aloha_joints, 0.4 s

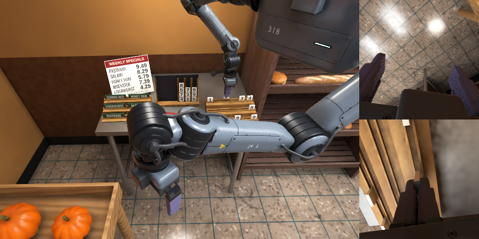R joints -41 70 -82 106 38 -28 -75, -172 -381 111, -1 0 -100, -62 -79 0, 7. L joints 38 -16 -20 75 0 -115 25, 568 -2 392, 0 0 -100, 0 -100 0, 94. Torso joints 669. Base. Camera 696 232 857, -47 -57 -68, -76 65 -2
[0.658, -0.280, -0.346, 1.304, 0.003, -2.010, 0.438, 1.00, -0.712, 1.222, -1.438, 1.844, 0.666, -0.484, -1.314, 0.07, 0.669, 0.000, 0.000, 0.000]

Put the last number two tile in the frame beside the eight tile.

[0.658, -0.280, -0.345, 1.304, 0.003, -2.010, 0.438, 1.00, -0.780, 1.471, -1.469, 2.071, 0.768, -0.449, -1.315, 0.00, 0.669, 0.000, 0.000, 0.000]
